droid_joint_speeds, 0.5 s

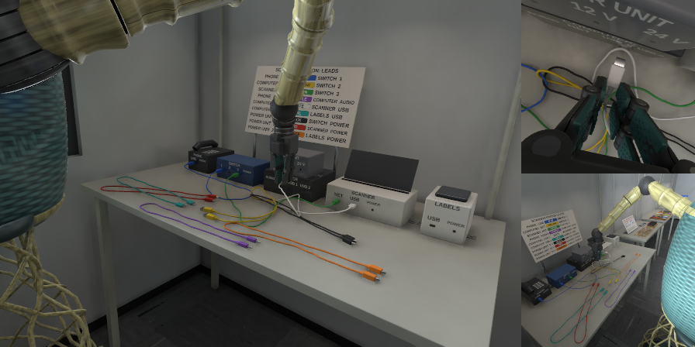R joints 117 26 35 97 -70 -44 50, 797 -170 877, 9 0 -100, 6 -100 0, 16. Torso joints 683. Base. Camera -67 -806 1188, 73 62 -27, 66 -75 4

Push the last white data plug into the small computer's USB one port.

[-0.13, -0.08, -0.02, -0.11, 0.00, 0.08, 0.00, 1.00, 0.000, 0.000, 0.000, 0.000]
